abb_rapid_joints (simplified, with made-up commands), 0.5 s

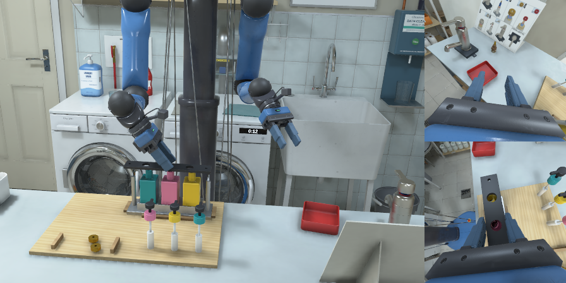R joints -7 12 97 38 -101 107, 502 -25 179, 0 61 -79, 100 0 0, 43. L joints 8 -28 137 -23 -58 -153, 407 337 231, 70 43 -57, 53 -85 0, 45. Torso joints 827. Base. Camera 1687 179 698, -93 -6 -35, -8 100 3
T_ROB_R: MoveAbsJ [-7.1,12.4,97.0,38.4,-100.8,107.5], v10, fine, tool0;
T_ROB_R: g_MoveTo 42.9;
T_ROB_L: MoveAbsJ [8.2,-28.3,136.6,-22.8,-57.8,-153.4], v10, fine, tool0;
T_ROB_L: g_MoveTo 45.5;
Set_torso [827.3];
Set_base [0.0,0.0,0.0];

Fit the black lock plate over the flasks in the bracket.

T_ROB_R: MoveAbsJ [-8.1,11.1,98.1,38.4,-100.2,108.2], v30, fine, tool0;
T_ROB_R: g_MoveTo 32.9;
T_ROB_L: MoveAbsJ [8.3,-28.3,136.7,-22.7,-57.8,-153.5], v10, fine, tool0;
Set_base [0.1,0.0,0.0];
